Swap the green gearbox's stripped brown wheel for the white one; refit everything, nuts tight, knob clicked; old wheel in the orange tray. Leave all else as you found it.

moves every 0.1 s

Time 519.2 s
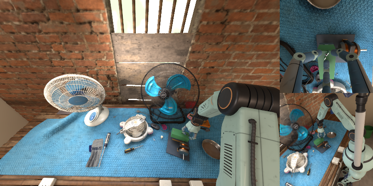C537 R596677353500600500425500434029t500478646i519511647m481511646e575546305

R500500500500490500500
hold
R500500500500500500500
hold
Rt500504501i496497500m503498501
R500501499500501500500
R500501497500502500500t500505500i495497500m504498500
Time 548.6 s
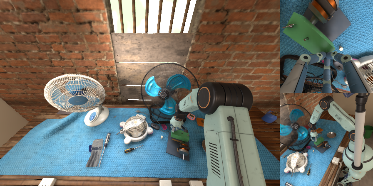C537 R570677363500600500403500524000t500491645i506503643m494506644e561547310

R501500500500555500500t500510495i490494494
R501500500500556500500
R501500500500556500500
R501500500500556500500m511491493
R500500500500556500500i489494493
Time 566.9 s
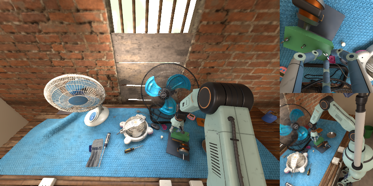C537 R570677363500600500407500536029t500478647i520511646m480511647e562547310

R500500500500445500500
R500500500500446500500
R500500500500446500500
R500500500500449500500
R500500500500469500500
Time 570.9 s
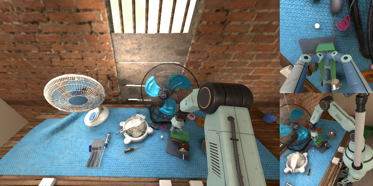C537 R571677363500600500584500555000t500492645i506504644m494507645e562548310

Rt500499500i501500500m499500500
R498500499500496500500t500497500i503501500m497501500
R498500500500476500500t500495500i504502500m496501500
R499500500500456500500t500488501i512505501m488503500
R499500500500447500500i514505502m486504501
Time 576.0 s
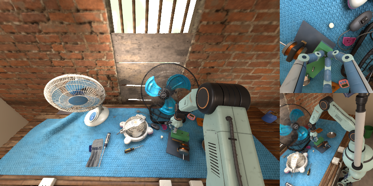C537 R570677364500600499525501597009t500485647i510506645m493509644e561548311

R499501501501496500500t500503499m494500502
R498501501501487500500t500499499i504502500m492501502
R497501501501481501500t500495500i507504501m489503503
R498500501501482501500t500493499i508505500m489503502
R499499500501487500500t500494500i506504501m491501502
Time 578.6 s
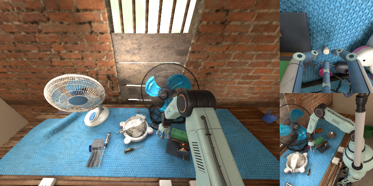C537 R549698363500600500437500578030t500476647i520511647m480512646e550561319

R501515501
R500518501
R500515500
R500509499
hold
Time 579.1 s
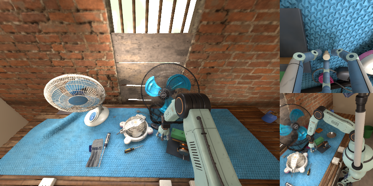C537 R549705363500600500437500578030t500476647i520511647m480512646e550567322

hold
hold
Rt500505500i495497500m504498500
hold
Rt500505500i495497500m504498500
Rt500505500i495497500m504497500
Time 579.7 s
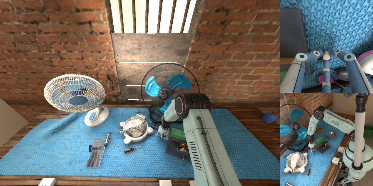C537 R549705363500600500437500578020t500482647i515509647m484510647e550567322

Rt500505500i495497500m504497500
Rt500505500i495497500m504497500
Rt500502499i497498498m501499499
Rt500512494i484491490m514492492
Rt500523486i472484478m527485480
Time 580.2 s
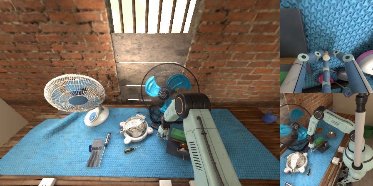C537 R549705363500600500437500578014t500485647i512508647m486508646e550567322

Rt500529480i466480469m534481471
Rt500528481i467480471m533481472
Rt500522487i473482479m528484480
Rt500519489i476484482m524486483
hold
hold
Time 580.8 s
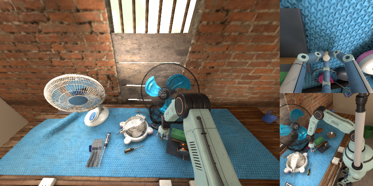C537 R549705363500600500437500578013t500486646i512508646m487508646e550567322

R500495500
R500488500
R500476501
R500464501
R500456500
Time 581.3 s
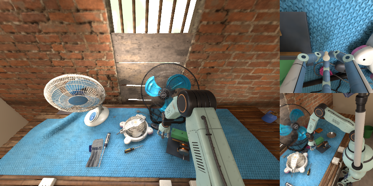C537 R549695364500600501437499578013t500485646i512508646m487508646e550559318

R502452500t500521488i475482481m526485481
R510452499t500523486i472481477m529484478
R519456497t500526484i469479474m532482475
R530466495t500527483i468479472m533481473
R539476493
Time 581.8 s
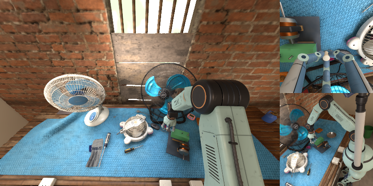C537 R557671362500600501437499578013t500486646i512507646m487508646e555542306

R546486493
R548494492t500525485i470480475m530483476
R547499492t500522487i473481479m527484480
R543501493t500521488i475482481m525485482
R528507495t500519489i476483482m524486483
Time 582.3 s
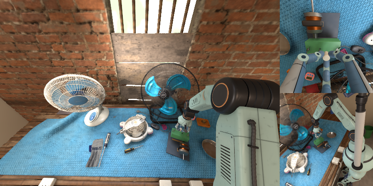C537 R580667358499600501437499578013t500485646i512507646m487508646e567540303

R515511497
R505508499t500520489
hold
hold
R500500500
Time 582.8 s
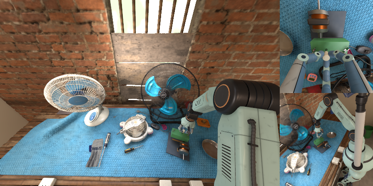C537 R586670357500600500437500578013t500485646i512507646m487508646e569542304

hold
R500502501
R500504501
R500505500
R500504500
R500504500
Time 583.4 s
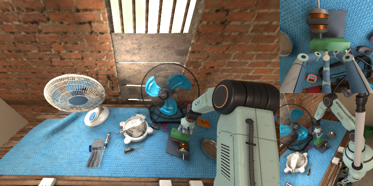C537 R586672357500600500437500578013t500485646i512507646m487508646e569543305

R500504500
R500504500
R500504500
hold
hold
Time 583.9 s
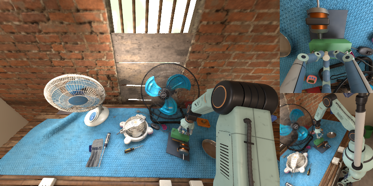C537 R586674357500600500437500578013t500485646i512507646m487508646e570544306

hold
R500502501
R500505501
R500507500t500522488i475483481m525485482
R500508500t500524485i472481477m528483479
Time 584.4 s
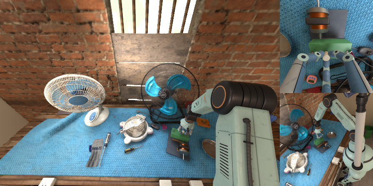C537 R586674358500600501437500578013t500485646i512507646m487507645e570544306

Rt500527483i469480474m530482476
R500507501t500528482i468479472m531481474
R500508501i466481471m532481473
hold
hold
R500508501
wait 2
R500505501
R500502501
R500499501
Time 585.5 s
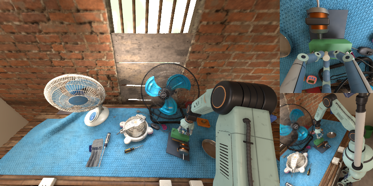C537 R586674357500600500437500578013t500485646i512507646m488507645e570544306

R500496501
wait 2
Rt500521488i473484480m525485482
Rt500508497i490494495m509494495
R500498501t500499500i501500500m499500500
Rt500497500i502502500m498502500
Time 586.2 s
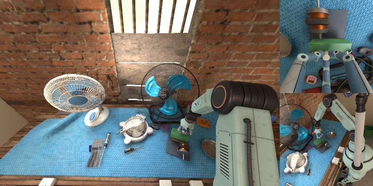C537 R586674357500600500437500578015t500484647i513507647m487508646e570544306

Rt500496499i504503499m496503499
Rt500492499i508505499m492505500
Rt500492500m493503501
Rt500496500
R500499499t500494501i506503501m494503501
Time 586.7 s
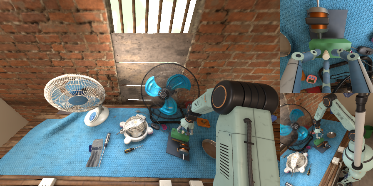C537 R586673357500600500437500578033t500474646i521512646m479512646e570544306

R500491500t500487500i513507500m487508500
R500481500i512507500m488507500
R500471500t500491500
R500464500
R501462500
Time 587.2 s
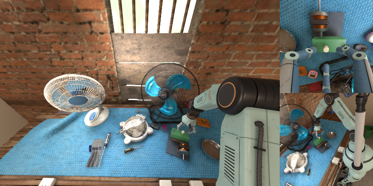C537 R586661357500600501437499578061t500461646i534520646m467519647e568537299

R501465500
R500473500
R500483500
R500491500
hold
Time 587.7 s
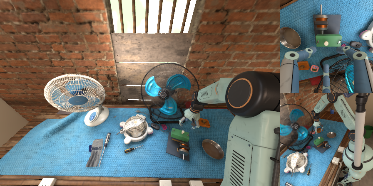C537 R586648357500600501437500578062t500461647i534520646m466519647e566531293

hold
hold
hold
hold
hold
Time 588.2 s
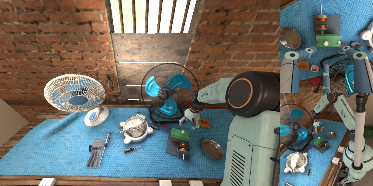C537 R586648357500600500437500578062t500461647i534520646m466519647e566532293

hold
hold
hold
hold
hold
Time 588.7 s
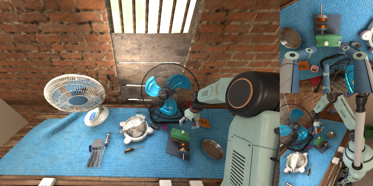C537 R586648357500600500437500578062t500461647i534520646m466519647e566532293

done
